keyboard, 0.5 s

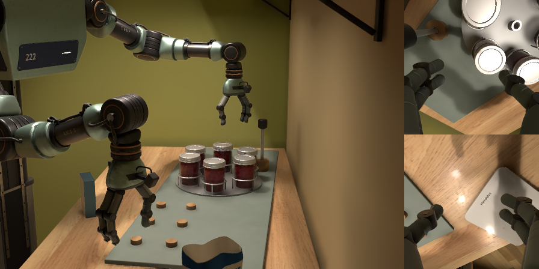R -150 428 1005, 0 100 0, -62 0 -79, 78, tips 0 -48 145, 12 47 147, -12 47 146. L 109 380 1848, 0 100 0, -83 0 -56, 74, tips 0 46 145, 12 -45 147, -12 -45 147. Base. Camera 587, 0 23 97, 100 1 0

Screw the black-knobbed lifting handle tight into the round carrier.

L> d67 r28 w12 q21
